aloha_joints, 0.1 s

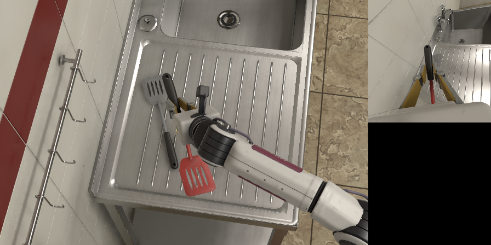R joints -24 17 73 -32 49 57, 675 166 382, 75 -11 -65, -28 -94 -17, 21. Camera 80 505 1761, 36 -21 -91, -58 -81 -4
[-0.413, 0.296, 1.282, -0.556, 0.864, 0.990, 0.14]

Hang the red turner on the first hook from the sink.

[-0.430, 0.279, 1.169, -0.434, 0.856, 0.797, 0.00]
